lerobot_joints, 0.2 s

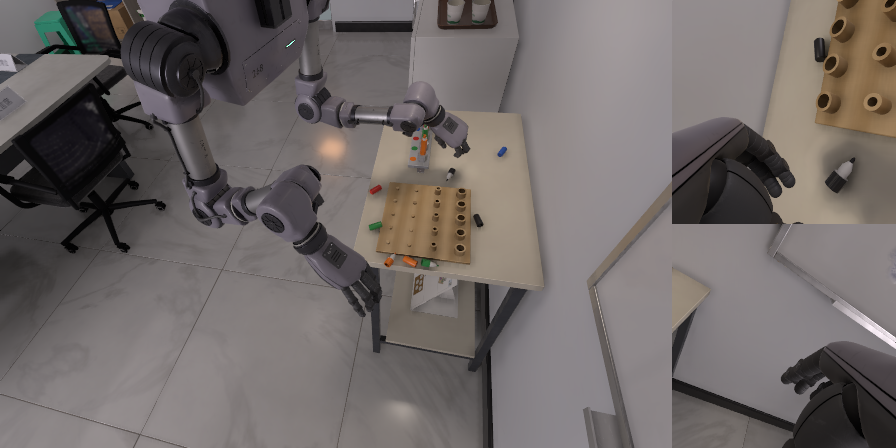R joints -11 4 136 2 -88 3, 380 -280 208, 0 0 -100, 100 0 0, 96, tips 15 -12 123, 26 105 124, 5 106 125, -16 106 122, -40 102 103. L joints -10 -3 110 -20 -64 -22, 412 332 98, -1 50 -87, -97 21 13, 31, tips 15 -24 124, 23 -70 125, 5 -70 125, -11 -40 66, -27 -38 59. Torso joints 519. Base. Camera 588 -587 849, -37 52 -77, 87 47 -10
{"right_j1.pos": -11.1, "right_j2.pos": 3.6, "right_j3.pos": 136.3, "right_j4.pos": 2.2, "right_j5.pos": -88.2, "right_j6.pos": 2.5, "right_grip.pos": 100, "right_thumb_x.pos": 15.0, "right_thumb_y.pos": -12.1, "right_thumb_z.pos": 123.1, "right_index_x.pos": 25.9, "right_index_y.pos": 105.4, "right_index_z.pos": 124.4, "right_middle_x.pos": 5.0, "right_middle_y.pos": 106.3, "right_middle_z.pos": 125.3, "right_ring_x.pos": -16.1, "right_ring_y.pos": 106.2, "right_ring_z.pos": 121.7, "right_little_x.pos": -39.7, "right_little_y.pos": 102.0, "right_little_z.pos": 103.2, "left_j1.pos": -9.9, "left_j2.pos": -2.8, "left_j3.pos": 109.8, "left_j4.pos": -19.8, "left_j5.pos": -64.0, "left_j6.pos": -21.9, "left_grip.pos": 33, "left_thumb_x.pos": 14.9, "left_thumb_y.pos": -23.7, "left_thumb_z.pos": 124.4, "left_index_x.pos": 22.5, "left_index_y.pos": -70.0, "left_index_z.pos": 125.4, "left_middle_x.pos": 5.0, "left_middle_y.pos": -70.2, "left_middle_z.pos": 125.2, "left_ring_x.pos": -11.3, "left_ring_y.pos": -40.2, "left_ring_z.pos": 66.1, "left_little_x.pos": -27.1, "left_little_y.pos": -37.7, "left_little_z.pos": 59.1, "t1.pos": 518.7, "forward.pos": 0.0, "left.pos": 0.0, "turn_left.pos": 0.0}

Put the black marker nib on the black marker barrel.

{"right_j1.pos": -11.1, "right_j2.pos": 3.6, "right_j3.pos": 136.3, "right_j4.pos": 2.2, "right_j5.pos": -88.2, "right_j6.pos": 2.5, "right_grip.pos": 100, "right_thumb_x.pos": 15.0, "right_thumb_y.pos": -12.0, "right_thumb_z.pos": 123.1, "right_index_x.pos": 25.9, "right_index_y.pos": 105.4, "right_index_z.pos": 124.4, "right_middle_x.pos": 5.0, "right_middle_y.pos": 106.3, "right_middle_z.pos": 125.3, "right_ring_x.pos": -16.1, "right_ring_y.pos": 106.2, "right_ring_z.pos": 121.8, "right_little_x.pos": -39.7, "right_little_y.pos": 102.0, "right_little_z.pos": 103.2, "left_j1.pos": -10.2, "left_j2.pos": -1.9, "left_j3.pos": 104.8, "left_j4.pos": -16.7, "left_j5.pos": -55.7, "left_j6.pos": -10.1, "left_grip.pos": 33, "left_thumb_x.pos": 15.0, "left_thumb_y.pos": -23.7, "left_thumb_z.pos": 124.4, "left_index_x.pos": 22.9, "left_index_y.pos": -70.4, "left_index_z.pos": 125.4, "left_middle_x.pos": 5.0, "left_middle_y.pos": -70.6, "left_middle_z.pos": 125.0, "left_ring_x.pos": -11.4, "left_ring_y.pos": -40.4, "left_ring_z.pos": 66.4, "left_little_x.pos": -27.5, "left_little_y.pos": -38.1, "left_little_z.pos": 58.6, "t1.pos": 518.7, "forward.pos": 0.0, "left.pos": 0.0, "turn_left.pos": 0.0}
